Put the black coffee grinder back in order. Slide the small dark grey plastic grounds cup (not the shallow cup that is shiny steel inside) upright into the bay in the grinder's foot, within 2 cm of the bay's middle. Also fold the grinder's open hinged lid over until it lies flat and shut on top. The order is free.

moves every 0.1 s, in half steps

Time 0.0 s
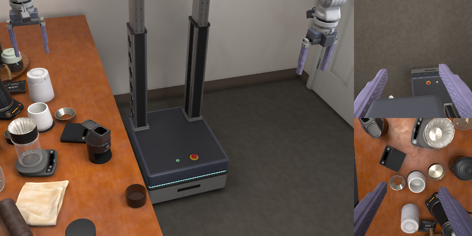C538 R387661534500600500405500469080e401598555 L614661521500600500405500469080e606598545

R502498501500500500460 L502498501
R509498502496506499460
R522496501491514498460
R536496502485522496500
R546494503482530497500
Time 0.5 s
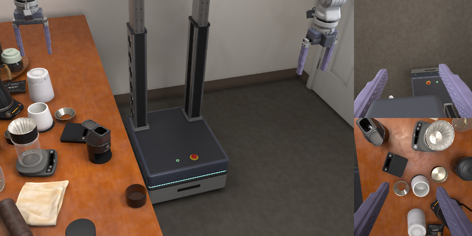C538 R392661534501600494402500478069e404598558 L614661521500600500405500469080e606598545

R553492503478534496460
R554490501477536497460
R554488501476536499460
R552486502477536500460
R553486503477536500463
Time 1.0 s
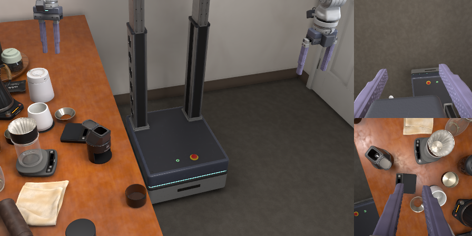C538 R404659534498597475400500508024e417598570 L614661521500600500405500469080e606598545

R550484503478536503500
R550482503476536505500
R550480503476536505500
R549478505477536507500
R548476504478536509500
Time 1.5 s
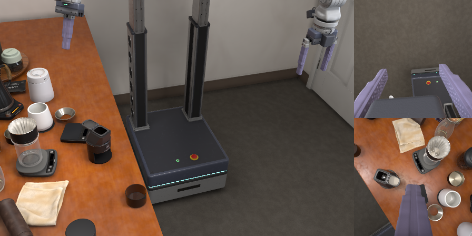C538 R416655535484590460407500538000e434598582 L614661521500600500405500469080e606598545

R548474504480536510500
R548472504480536510500
R546470505479536511500
R546470505480536513500
R547468508482536514500
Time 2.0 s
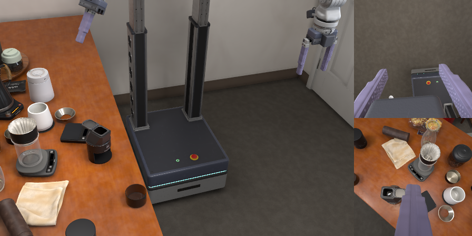C538 R427649536462581454423500564000e454598589 L614661521500600500405500469080e606598545

R545468507483536515500
R540470508485532513500
R531474506489526511500
R519482505492516507500
hold
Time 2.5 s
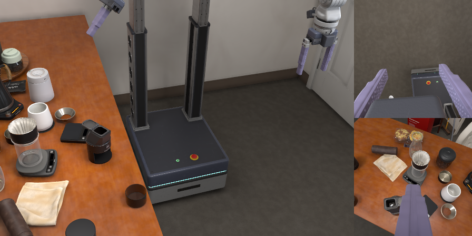C538 R435643537446572456437500578000e470598589 L614661521500600500405500469080e606598545

R502496501499502502500
hold
hold
R500500503
R500504503 L499502502
R500510503e500512500 L499510502e500512500
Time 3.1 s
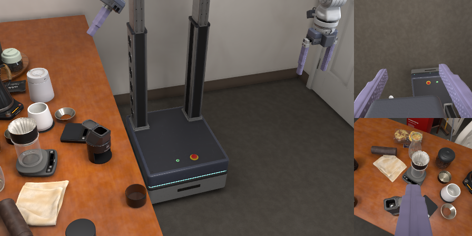C538 R435643537445572457438500579000e471598589 L614661521500600500405500469080e606598545

R500518500500500500500e500520500 L499518502e500520500
R500526500e500528500 L502526501e500528500
R500534500e498536499 L502534501e500536500
R500544503e500544500 L502542501e500544500
R500550503e498548499 L500550500e500548500
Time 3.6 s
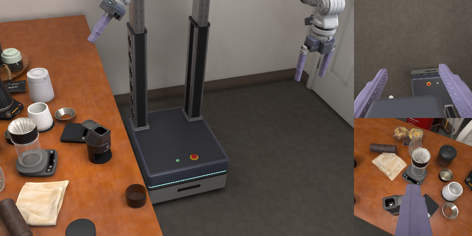C538 R435650537445572457438500579000e471605589 L614668521500600500405500469080e606605545

R500556503e497550498 L500556500e500550500
R500562500e495550494 L499562502e500550500
R500560500e496550495 L499562502e499550502
R500558500e498550496 L499562502e500550500
R500554503e500550500 L502562501e500550500
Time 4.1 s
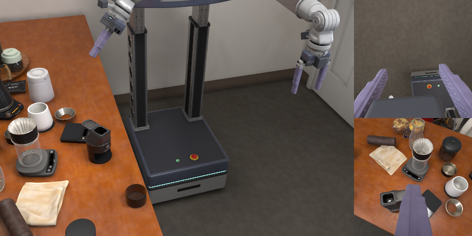C538 R435664537446573458438500579000e470618588 L614681521500600500405500469080e606618545

R502556501e498550499 L502564501e500550500
R502556501e498550499 L502562501e500550500
R500556500e498550499 L500562500e500550500
R499554502e498550499 L500562500e500550500
R499556502e498550499 L499562502e500550500
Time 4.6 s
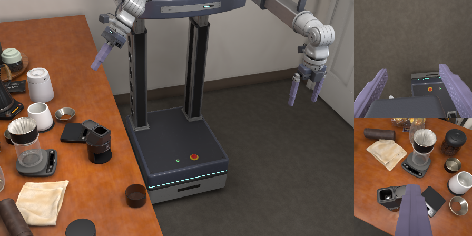C538 R435676537446573458438500579000e470630588 L614693521500600500405500469080e606630544

R502556501e498550499 L499562502e499550502
R502556501e498550499 L500564503e500550500
R500552500e500550500 L502560501e500550500
R499554502e500550500 L502560501e500550500
R500554500e500550500 L500560500e500550500
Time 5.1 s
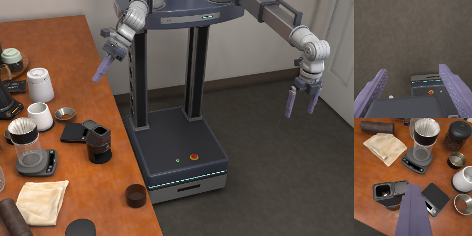C538 R435689537446573458438500579000e470643588 L614706521500600500405500469080e606643545

R502556501e498550499 L500560500e500550500
R502554501e500550500 L500560500e500550500
R500554503e500550500 L499560502e500550500
R499556502e498550499 L499562502e500550500
R500556500e498550499 L499562502e500550500
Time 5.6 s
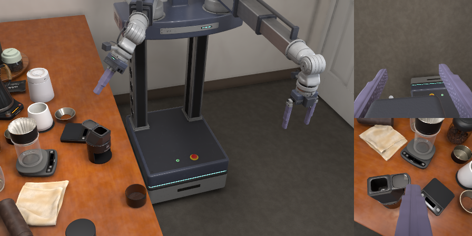C538 R435701537446573458438500579000e470655589 L614718521500600500405500469080e606655545

R500554500e498550499 L502560501e500550500
R502554501e500550500 L502560501e500550500
R500554503e500550500 L502560501e500550500
R500556500e498550499 L500562500e500550500
R500556500e498550499 L500562500e500550500
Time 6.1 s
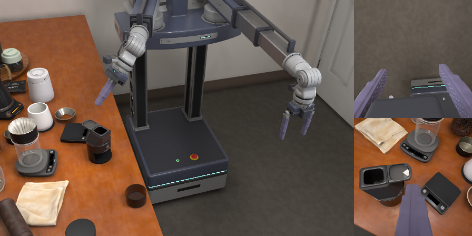C538 R435714537446573458438500579000e470668589 L614731521500600500405500469080e606668545

R500556500e498550499 L500562500e500550500
R500556503e500550500 L499562502e500550500
R500552503e500550500 L499560502e500550500
R500548500e503550502 L499554502e500550500
R500538500e503546502 L502544501e500546500
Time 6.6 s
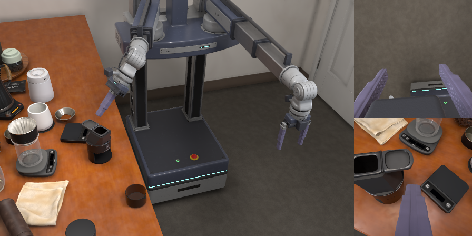C538 R435726537446572457438500579000e470680589 L614743521500600500405500469080e606680545

R500528500e503534502 L502532501e500534500
R500518503e500522503 L502520501e500522500
R502510501e500512500 L500508500e500512500
L500502500
R500498500
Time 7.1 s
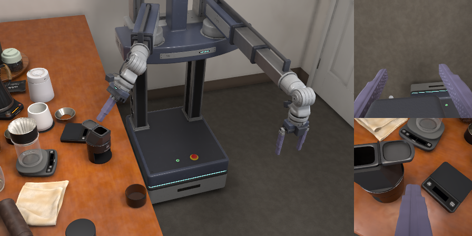C538 R435731537445572457438500579000e471686589 L614748521500600500405500469080e606686545

hold
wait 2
R487502485501500498500
R474504468502500497500
R466500456500500500500
R469488461496500505500
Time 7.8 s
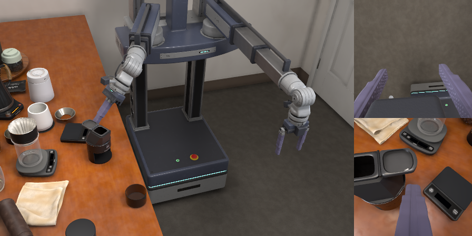C538 R432731533446573457438500579000e467686584 L614748521500600500405500469080e606686545

R481466473488500516500
R494448485482500524500
R509438485476500527500
R520440477478500526500
R527450468484500521500
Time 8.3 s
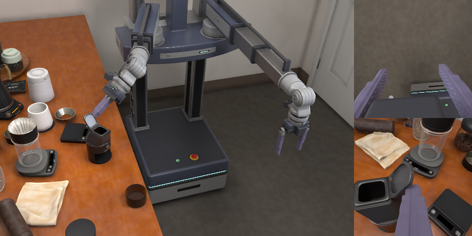C538 R430721526435556449438500579000e472686583 L614748521500600500405500469080e606686545

R534462463488500516500
R536478460
R539490459
R532504464502500497500
R530514470505500494500
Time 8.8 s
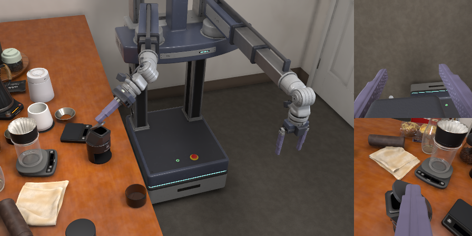C538 R439717517432549446438500579000e480686576 L614748521500600500405500469080e606686545

R520520480507500490500
R514520488507498490500
R506516495506498492500
R503510500505500494500
R500506500
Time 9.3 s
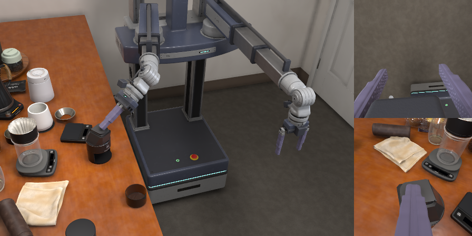C538 R442721514435556449438500578000e481686571 L614748521500600500405500469080e606686545

hold
hold
hold
R503484502495500506500
R513468500489502511540
R537466475489512514540
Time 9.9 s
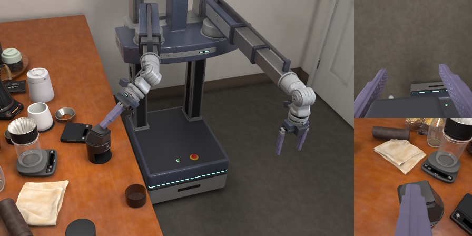C538 R442719514433552447438500579000e483686572 L614748521500600500405500469080e606686545

R559476447493524510540
R575488422496532505540
R579496417499534502540
R579504417502534497540
R578510418504534495540
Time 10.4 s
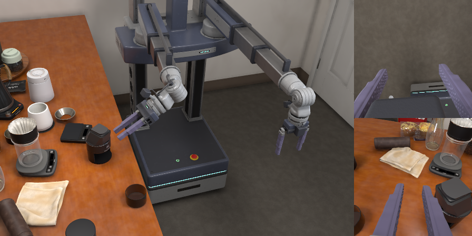C538 R457716500421548461456500590028e503686545 L614748521500600500405500469080e606686544

R578520421504532488540
R580528422505532484538
R577538426506532479500
R578542424507532475500
R578546424504532472500
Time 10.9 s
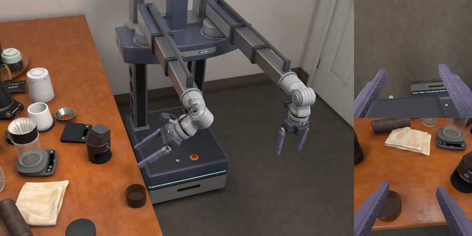C538 R476722480420558485482500598073e520686510 L614748521500600500405500469080e606686545

R575544429502530471500
R562536442501524476500
R547526458502518481500
R527514478
R512504491499504494500
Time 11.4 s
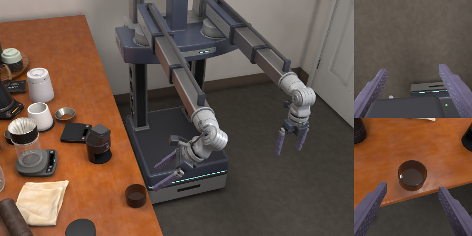C538 R491732465432573503503499600080e527686488 L614749521500600500405500469080e606686545

hold
hold
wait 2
R499498502
R499506502e499508502 L499506502e500508500
R499520502e499524502 L499520502e500524500
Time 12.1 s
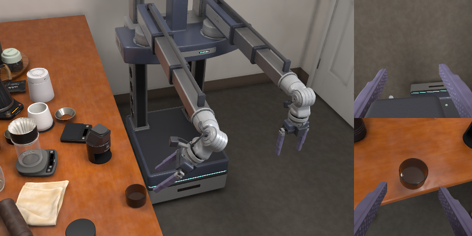C538 R492733465432574502503500600080e527686488 L614749521500600500405500469080e606686545

R499538502e499538502 L499540502e500538500
R499554502e496548502 L500554503e500548500
R499560502e493552502 L500562503e500552500
R499558502e494550501 L500562503e500550500
R499554502e499550502 L500558500e500550500
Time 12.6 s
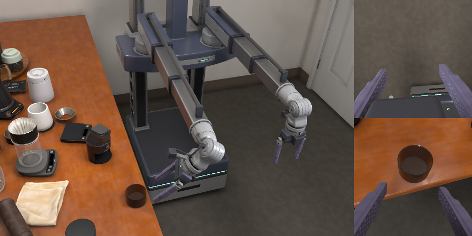C538 R491744465434575502503500600080e526697488 L614760521500600500405500469080e606697545

R500554503e499550502 L500560500e500550500
R500552503e502550501 L500558500e500550500
R502544501e506550499 L499550502e500550500
R500528500e506536499 L499534502e500536500
hold
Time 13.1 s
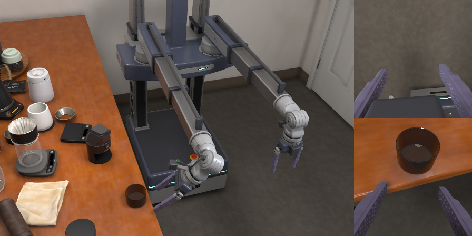C538 R492756465432574502503500600080e527709488 L614772521500600500405500469080e606709545

hold
hold
hold
hold
R480496503
R459494504499500502500
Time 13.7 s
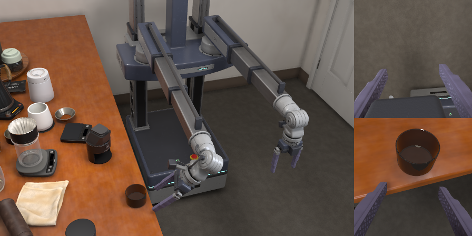C538 R490755465432573502503500600080e526709488 L614772521500600500405500469080e606709545

R442494506
R441494505
R449496504
R458496503
R465496503
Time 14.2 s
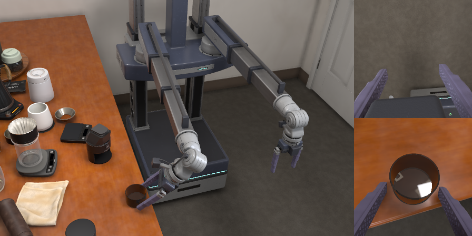C538 R477755466432573502503500600080e515709489 L614772521500600500405500469080e606709545

R470496502
R480496503
hold
hold
R500496500500500500485
hold
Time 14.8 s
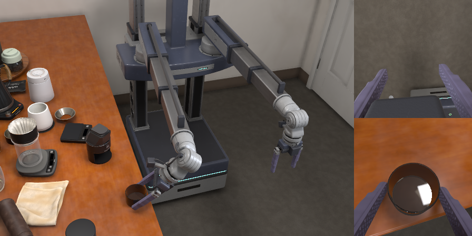C538 R474755466432573502503500600080e512709489 L614772521500600500405500469080e606709545

hold
R500496503
hold
R500496503500500500492
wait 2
R499496502500500500504
R498494503499500502500
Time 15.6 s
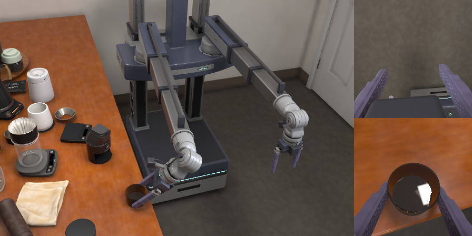C538 R474755466432573502503500600069e512709489 L614772521500600500405500469080e606709545

R493486512500502507500
R484476528500508513500
R468474561502520514500
R452480592501530511500
R444488609501534506500
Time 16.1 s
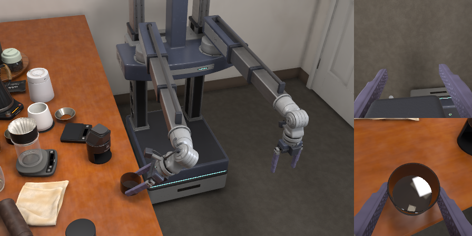C538 R467751479427567513517500599069e510709494 L614772521500600500405500469080e606709544

R446494610499534502500
R451502603500532497500
R453508597498530493500
R461510584499526492500
R470508565498522493500
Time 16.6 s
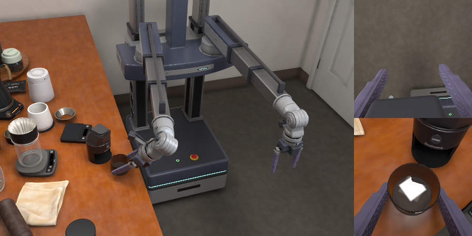C538 R457753500433569528539500592069e496709508 L614772521500600500405500469080e606709544

R485502536
R493500515
hold
hold
R500496500
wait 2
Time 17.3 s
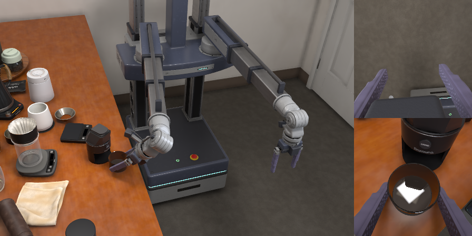C538 R455753505436570531544500590069e492709510 L614772521500600500405500469080e606709544

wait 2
R491496511500502500500
R480496520500504500500
R469498527
R471498525
R471498525
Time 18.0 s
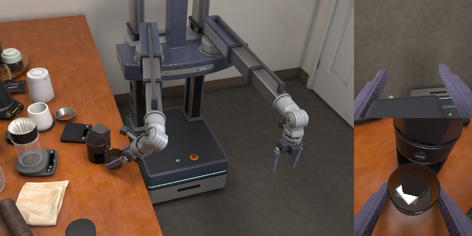C538 R450753508437570532545500589069e488709514 L614772521500600500405500469080e606709545

R469496524
R470496522
R474496521500500500510
R483498512500500500509
hold
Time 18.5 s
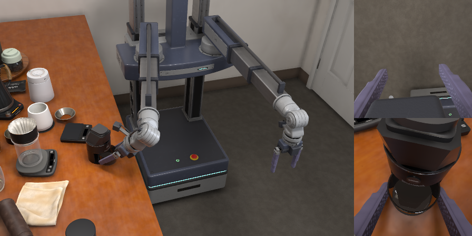C538 R444753513436570532545500589073e483709518 L614772521500600500405500469080e606709544

hold
R504496501
R522498491
R542498482500500500466
R552498475
